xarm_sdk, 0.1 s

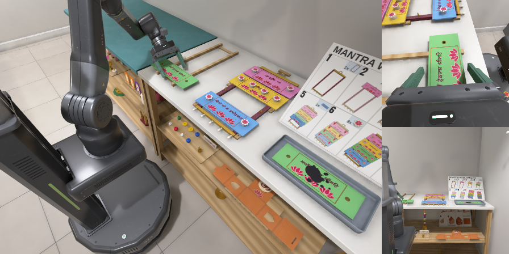R 473 76 32, 1 -71 -71, -100 -1 0, 108. Base. Camera 5 -586 551, 43 49 -75, 76 -65 1
arm.set_servo_cartesian([472.8, 76.2, 32.1, 180.0, -45.0, -89.2])
arm.set_gripper_position(837)
base.move(0.0, 0.0, 0.0)

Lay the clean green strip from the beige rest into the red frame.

arm.set_servo_cartesian([472.5, 76.2, 31.4, 180.0, -45.0, -89.1])
arm.set_gripper_position(635)
